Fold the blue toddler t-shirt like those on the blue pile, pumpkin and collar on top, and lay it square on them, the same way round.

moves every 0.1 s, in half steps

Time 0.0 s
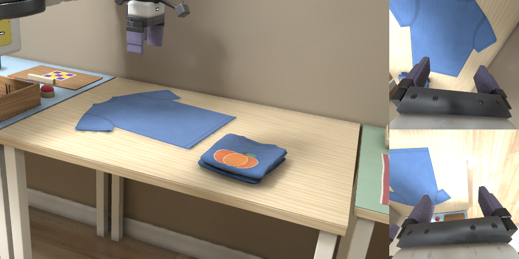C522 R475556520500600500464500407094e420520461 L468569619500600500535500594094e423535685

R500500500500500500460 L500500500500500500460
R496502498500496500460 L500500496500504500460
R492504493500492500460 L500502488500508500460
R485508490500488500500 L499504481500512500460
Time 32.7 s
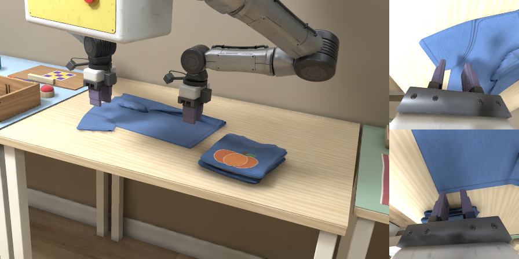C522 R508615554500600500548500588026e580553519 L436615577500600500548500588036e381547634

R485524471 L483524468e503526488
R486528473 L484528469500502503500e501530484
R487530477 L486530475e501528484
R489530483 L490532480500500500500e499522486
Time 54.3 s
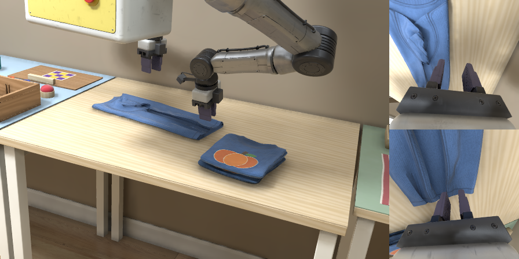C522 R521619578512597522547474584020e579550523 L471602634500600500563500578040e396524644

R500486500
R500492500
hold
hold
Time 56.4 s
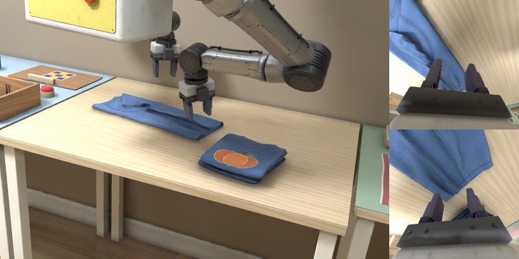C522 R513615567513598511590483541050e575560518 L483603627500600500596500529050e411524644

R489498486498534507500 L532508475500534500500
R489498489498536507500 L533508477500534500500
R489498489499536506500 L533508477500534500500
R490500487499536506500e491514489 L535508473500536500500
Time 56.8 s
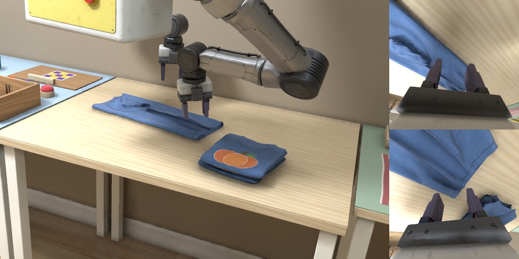C522 R511615565511599508597488519050e573564515 L489605623500600500600500508050e419525643

R491500489498538507500e493512488 L536510472500536500500
R493500491498538507500e492514486 L538510471499536498500
R492500493498538507500e491518485 L538510471499536498500
R492500493498538507500e491518485 L538510471500536500500
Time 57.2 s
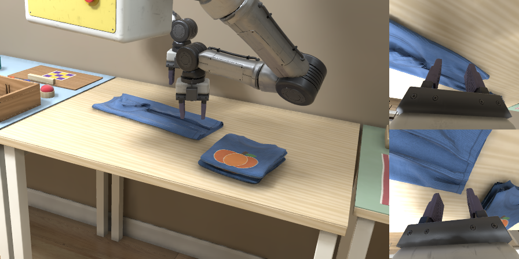C522 R508615563508600503599493489050e571567513 L498607616500600500598500478050e428526641

R495500494499538506500e492514483 L538512471500536500500
R496500495499538506500e492514483 L539512469500536500500
R496500495499536506500 L538512468502534499500
R496500498498536507500 L540512466502530499500
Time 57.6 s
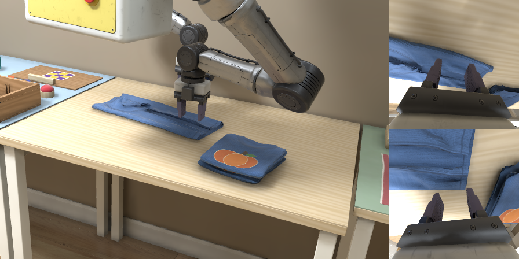C522 R507615562504600501592497462050e569570509 L506610610500600500589500454050e438528637

R499500498499530506500 L542514462500520500500
R500502500501524504500 L544516456
R500506500500514503500 L546520449
R501512502 L545522447e555516463
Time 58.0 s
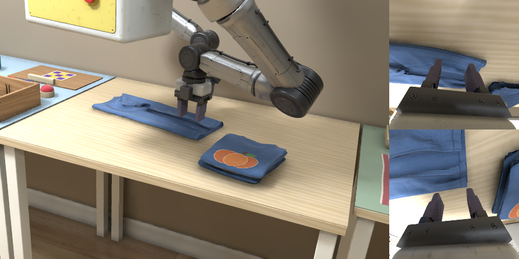C522 R507615561500600500584500446050e568572507 L516613601500600500584500446050e448532631

R502514506 L540522451e547518463
R504516505 L535522457e541518465
R501516504 L524522469e529520472
R501516502 L515520481
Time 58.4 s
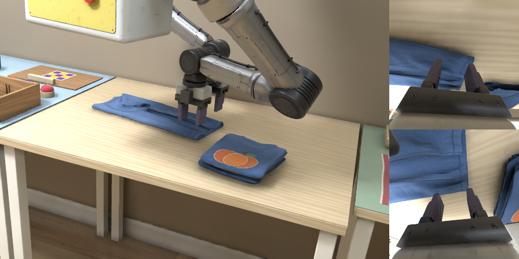C522 R508618562500600499584500446050e567573506 L523618592500600500584500446050e457536624

R500516503 L510518490
R501516502 L507516492
R501514502 L502516493
R501512502 L502514496
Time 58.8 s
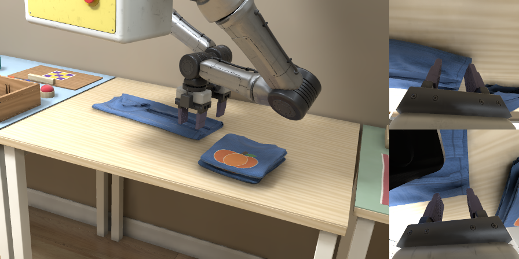C522 R508622563500600499584500446050e567574506 L525622590500600500584500446050e459539622

R501512502 L503512498
R501510502 L503510498
R501510502 L500510497
R501508502 L500510500
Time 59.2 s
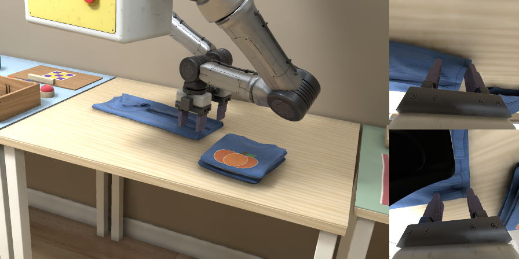C522 R508624563500600499584500446050e566574506 L525624589500600500584500446050e459540620

hold
R500502500
R500500500
hold
hold
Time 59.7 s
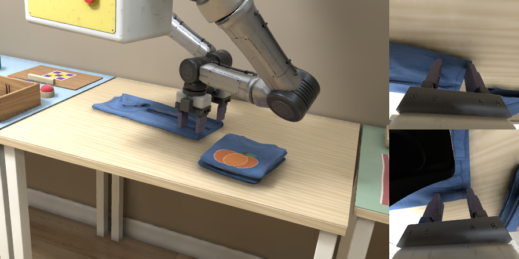C522 R508625563500600500584500446050e566574506 L525625590500600500584500446050e459541620

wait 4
R500506500 L500504500
R498514501 L498512501
R497522500 L498516501
R497524500 L498514501
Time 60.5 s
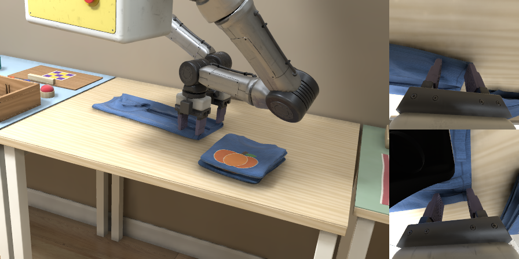C522 R508627563500600500584500446050e565575505 L525627590500600500584500446050e459542620

R498522501 L498508501
R498514501 L498502501
hold
L500502500
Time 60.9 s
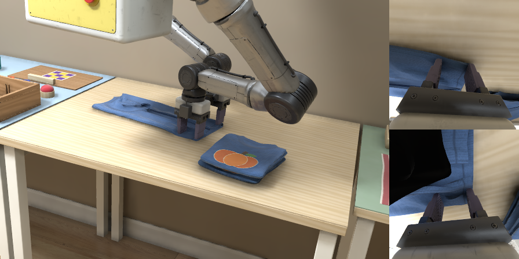C522 R508630563500600500584499446050e564576505 L525627590500600500584500446050e459542619

hold
L499504498
hold
hold
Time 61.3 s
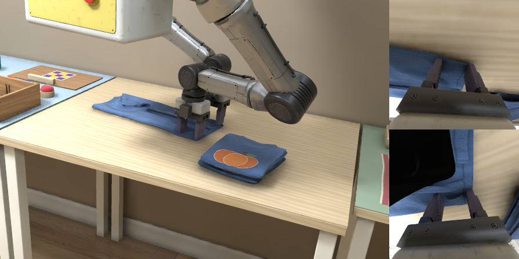C522 R508630563500600500584499446050e564576505 L525628590500600500584500446050e459543619

L500502500
L498504501
R500504500500500500492 L498504501500500500492
hold
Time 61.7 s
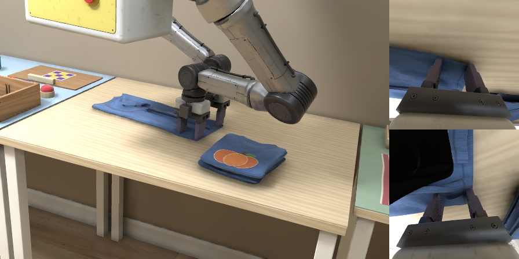C522 R508630563501600500584499446050e564576505 L525629590500600500584500446050e459543619

R500506500500500500492 L500502500
hold
R499504498 L500504500
hold
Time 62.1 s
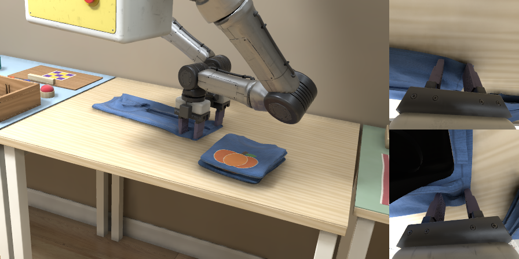C522 R508630563501600500584499446042e564576505 L525629590500600500584500446042e459544619

R497506500501500502494 L499502498500500500495
L499502498
L499504498
hold
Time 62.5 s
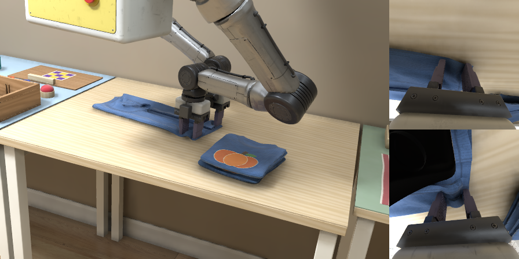C522 R508630564501600500584500446037e564576505 L525630590500600500584500446037e459544619

R499506498498500501493 L500504500500500500493
hold
R499504498
L497504500
R499506498500500500493 L497504500500500500494
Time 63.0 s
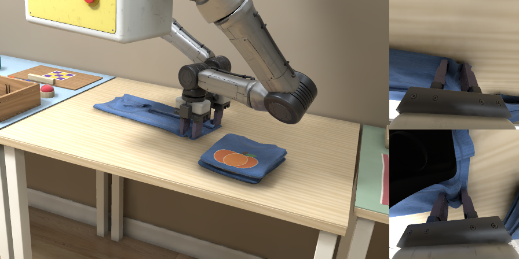C522 R508630564500600500584500446030e564576505 L525630590500600500584500446030e459544619

hold
R498504497 L498506501
hold
R499504498498500501494 L497504500500500500493
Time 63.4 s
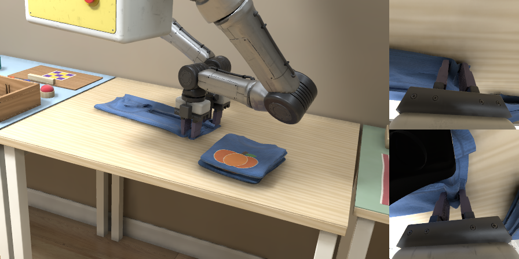C522 R508630563501600500584499446019e564576505 L525630590500600500584500446020e459544618

hold
R497506500
hold
R499506498500498500493 L498506501500500500493
hold
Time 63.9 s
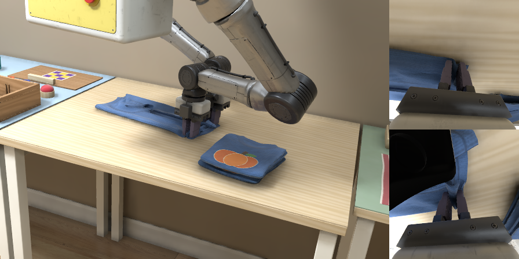C522 R508630564501600499584499446012e564576505 L525630590501600500584499446012e459544619

L497506500
hold
R496506498501500502495 L497506500501500502495
hold
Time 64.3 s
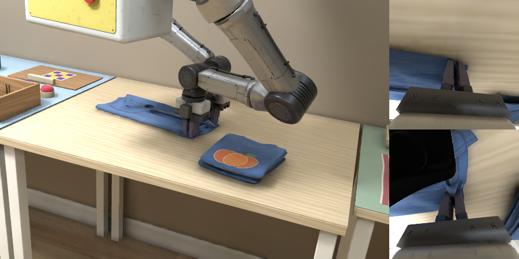C522 R508630564500600500584500446008e564576505 L525630590500600500584500446008e459544619

hold
R498506497498500501500 L497504500
hold
hold
L499506498
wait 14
L497508500
L497506500
R498508497
hold
R498506497
hold
hold
hold
L499504498
hold
hold
hold
hold
hold
hold
hold
hold
hold
L497506500
hold
L497504500
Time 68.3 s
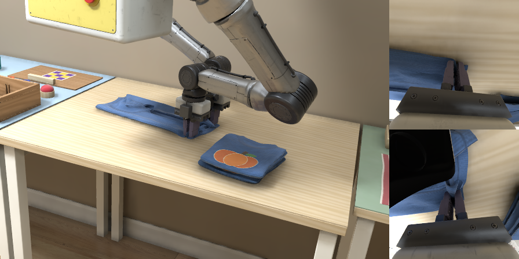C522 R508630564500600500584500446008e564576505 L525630590500600500584500446008e459544618

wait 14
L499506498
hold
L497504500
hold
hold
hold
hold
R496500498 L497498500
R494494499 L496492501
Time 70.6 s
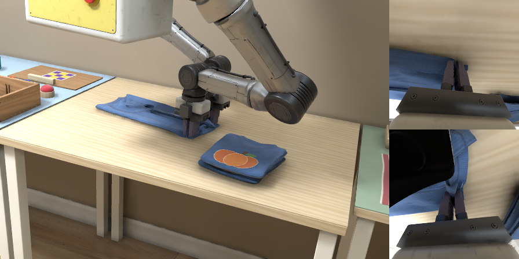C522 R508629563500600500584500446008e564576505 L525629590500600500584500446008e459544619

R494488502 L494486502
R494482505 L494482505
R492478506 L494478505
R491476505 L491476505
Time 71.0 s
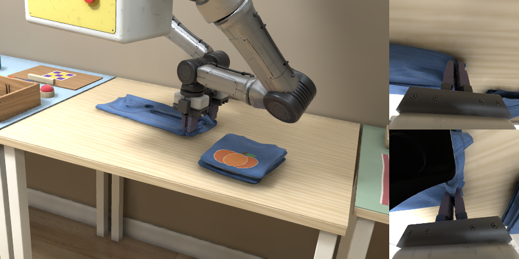C522 R506625564500600500584500446007e564576506 L523625591500600500584500446007e458542621

R489474506 L489474506
R488472507 L487472510
R486470511499500498500 L486470511499500498500
R483470511 L483470511
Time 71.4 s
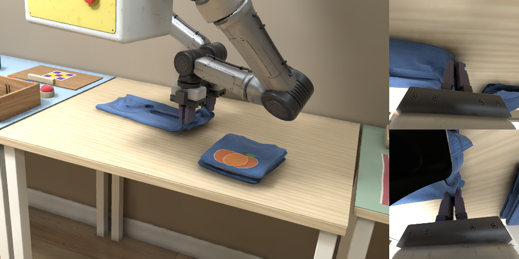C522 R504619566501600499584499446007e563576510 L520619593501600500584499446007e455538625

R480470513499500498500 L480470513
R477468513 L478468514
R475466517499500498500 L475466517499500498500
R472466519e484496541 L472466519
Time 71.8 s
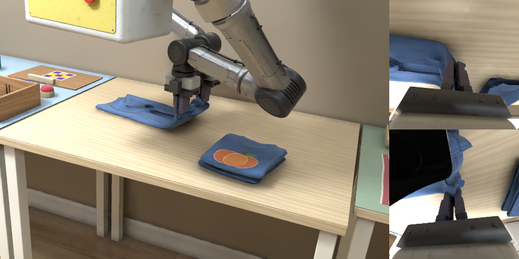C522 R499612569501600499584498446007e560576516 L515612596502600499584498446007e449533630

R468468520499500498500e488488553 L469468519499500498500
R466470521e491480560 L468468520
R464470523499500498500e490476566 L463472524499500498500
R460470526e486472567 L460472526e458470528
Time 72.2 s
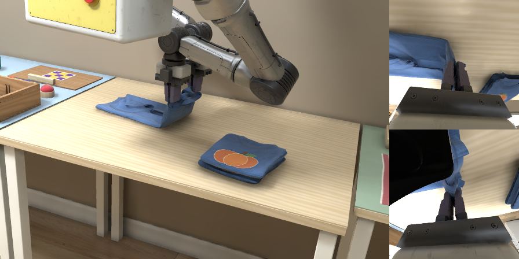C522 R491606573503600498584497446007e558572528 L508606600503600499584497446007e441528636

R457474529499500498500e480470569 L455474527497500500500
R454476528e478468570 L455476527
R454480528499500498500e478462573 L452482530499500498500
R452484530e475454575 L451484531
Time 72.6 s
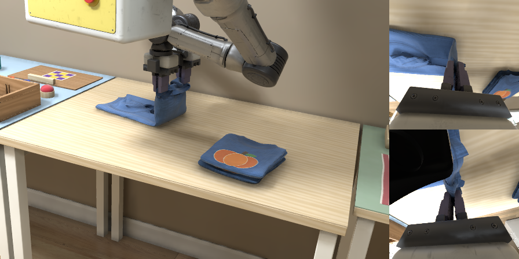C522 R482601579504600497584495446007e553566543 L498601606504600498584495446007e431523641

R450488534499500498500e468458570 L450486534499500498500
R450490534e457476556 L450492534
R449496532499500498500e451492541 L449496532499500498500
R449500529 L448500531499500498500
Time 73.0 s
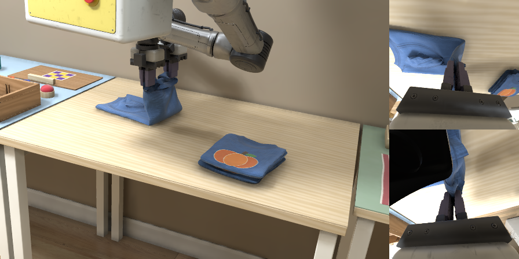C522 R471600586505600496584493446007e545560555 L488599613506600497584494446007e418520644

R449504532499500498500 L449504532
R451508531 L452510532499500498500
R452512530 L452514530
R454516528499500498500 L454516528
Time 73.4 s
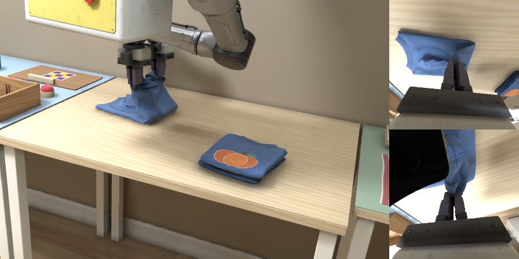C522 R460602593506600496584492446007e533560560 L477601619506600496584493446007e406520645

R455520527 L457520526499500498500
R460522526 L460522526
R463524524 L461526525499500498500
R466526521500498497500 L464526523
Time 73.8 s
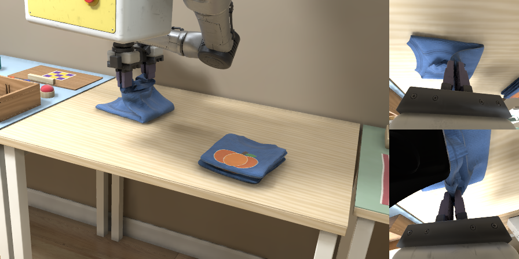C522 R452606598507600495584491446007e523561563 L469606625508600495584491446007e396521645

R468528520 L468528520499500498500
R471530518499500498500 L471528518
R475530517e465500507 L474530518
R477530516e468498507 L477530516499500498500
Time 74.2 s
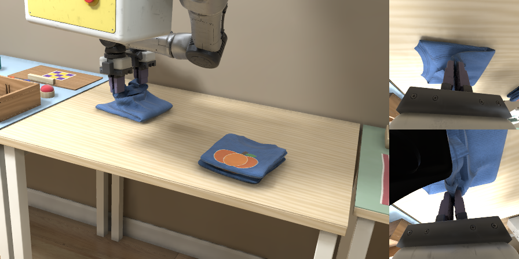C522 R446612601508599494584490447007e514562565 L463611628508600495584490446007e391523644

R480528513e470502503 L480530513
R480528510500500500500e469514493 L481530512
R485528509e471516492 L485528509
R486528508 L486526508
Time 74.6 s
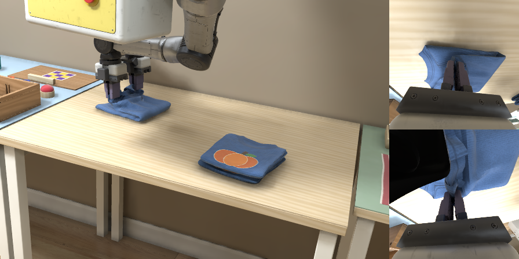C522 R442619604509599494584489447007e508563564 L459618631509599494584490446007e388526643

R491524507 L491524507
R492522506 L492524506
R492522503 L492522503e504506499
R494520505 L494520505
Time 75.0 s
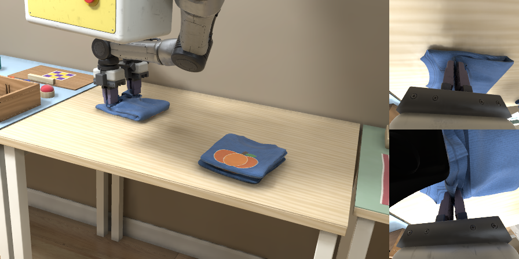C522 R440624605509599494584489447007e504565563 L457623632509599494584490446007e388528642

R495516504 L496516505
R495514504 L497514502
L497508500
L497504500
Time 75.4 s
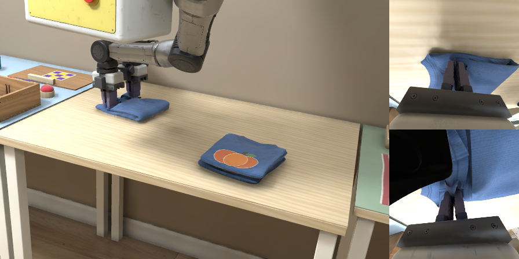C522 R440626606509599494584490447007e502565563 L456626632509599494584489446007e388529642

hold
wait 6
R500502500500500500522 L500502500500500500523
hold
hold
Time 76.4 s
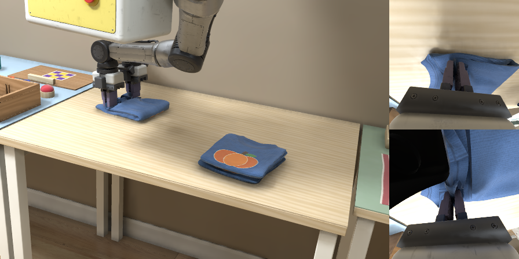C522 R440626606509599494584490447007e502565563 L456626632509599494584489446014e388529642

hold
hold
hold
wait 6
L500498500
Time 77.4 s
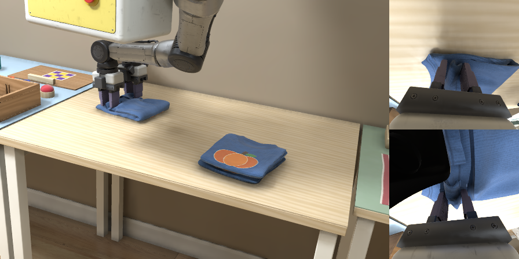C522 R440626606509599494584490447029e502565563 L456626632509599494584489446030e388529642

R500498500 L500496500
R500496500 L500496500
R500494500 L500496500
R502492499 L500494500
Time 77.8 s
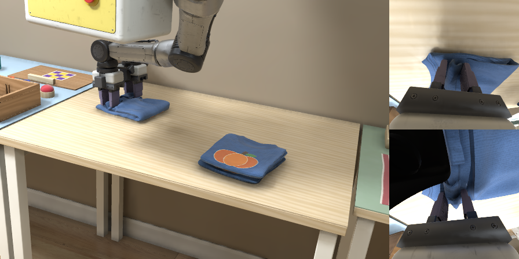C522 R440625606509599494584490447029e502565563 L456625632509599494584490446030e388529642

R500490500 L500490500
R500488500 L502486499
R500482500 L502482499
R502480499500500500510 L502480499500500500510
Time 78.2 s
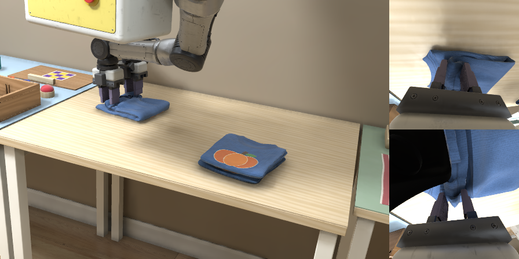C522 R440623606509599494584490447029e503564564 L456623632509599494584489446031e387527642

R505482496501500502500 L506482498502500503500
R511482494502500503500 L511482494504498505500
R517478492505500506500 L517478492504498505500
R521476491505500506500 L521476491505500506500
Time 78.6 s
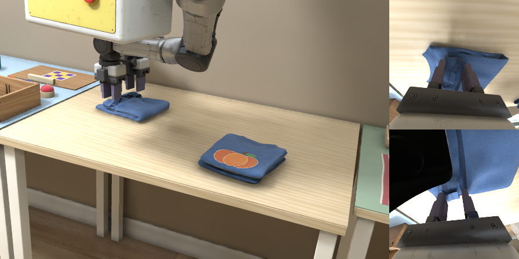C522 R442618604506600496584493447036e508564563 L458618631506600497584493447040e389526643

R521474488506500508500 L523474490505500509500
R525478486505500509500 L525478486506500511500
R528484483506500511500 L528484483506500511500
R532490483506498511500e555502485 L532490483506500508500
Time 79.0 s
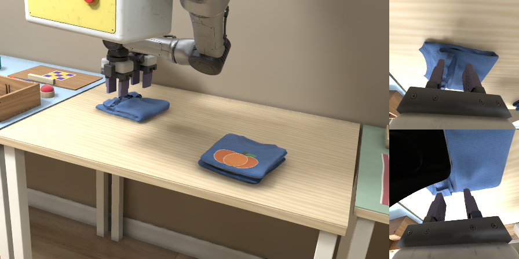C522 R446614602501600500584499446039e518565561 L463614629500600500585500447041e396524644

R537496479506498508500 L537496479506498508500
R540502476505500506500 L540502476505498509500
R542506472503500508500 L543504471503500508500
R543506471503500508500 L543506471505500506500e565504495
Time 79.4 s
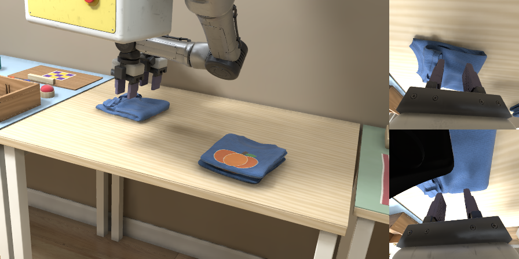C522 R455613597494600504585508447039e530567556 L472613624494600504585508447041e408525644

R543506471505500506500 L545506473505500506500e565506492
R540508474505500506500 L540506474505500506500
R537508476504500505500 L536508475503498508500
R530510479502500506500 L530510479502498506500
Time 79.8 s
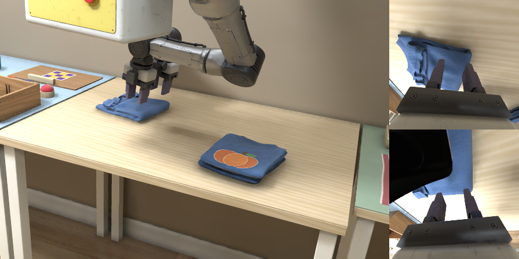C522 R464615591489599508584513447039e541569549 L480615618489599507584514448041e421527642

R526512485 L526512485502500503500
R521518488501500502500 L520518487
R516522488 L517522489
R514524489 L513522490
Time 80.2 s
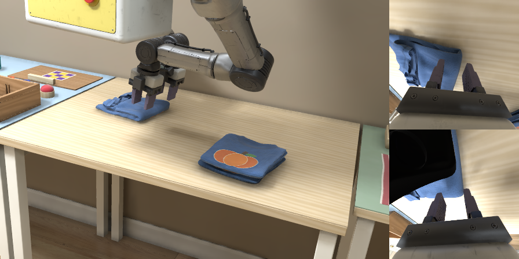C522 R468618588487599508584515448039e545570544 L485618615487599508584515448041e427531640

R509522493 L511520491
R508514497 L506516495
R503506498e506496501
hold
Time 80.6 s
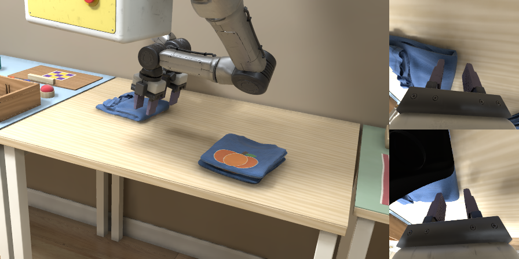C522 R470622587487599508584515448039e547571542 L487622614487599508584515448041e429533639

hold
hold
R500500500
R500502500 L500502500
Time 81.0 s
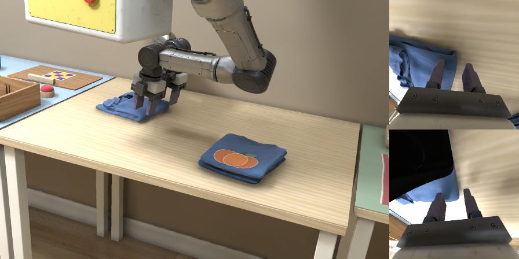C522 R470621587487599508584515448039e547570543 L487622614487599508584515448041e429533639

R498512501 L498510501
R497524502 L497518502
R497530502 L496518501
R497528502 L498514501
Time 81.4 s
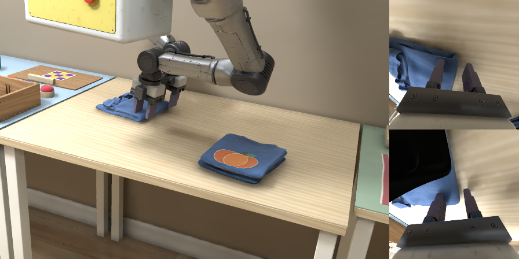C522 R470626588487599508584515448039e545572542 L486624614487599508584515448041e429535638

R497524502 L498510501
R497520502 L498508501
R498516501
R498510501 L500504500
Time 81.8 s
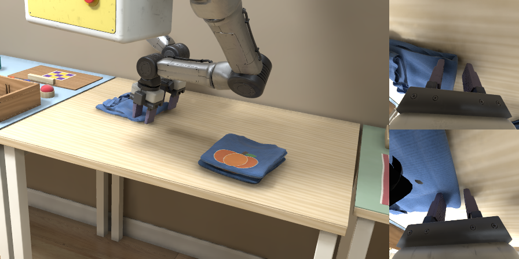C522 R469630588487599508584515448039e544573541 L486626615487599508584515448041e429536638

R499504498 L500504500
R499504498
L497502500
L498502501
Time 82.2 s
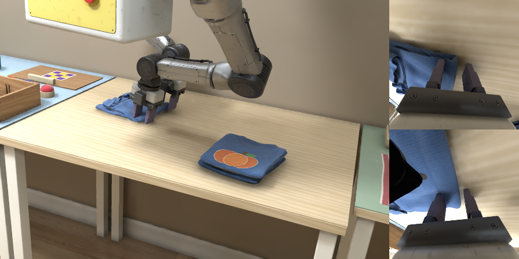C522 R469630588487599509584516448039e544573541 L486627615487599508584515448041e429536638

L498504501
hold
L499502498
R499504498500500500494 L499502498500500500493
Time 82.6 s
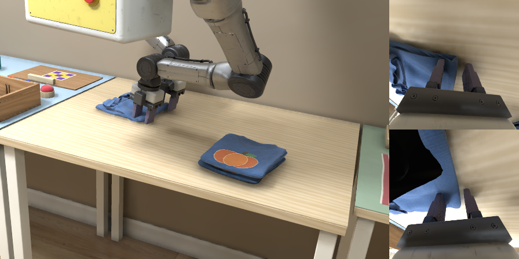C522 R469630588487599509584516448039e544573541 L486627615487599508584515448041e429537638

R496504501 L496502501
R494504502499500498487 L494500502500500500486
R492504503 L492500503
R495504504499500498487 L494500505500500500482
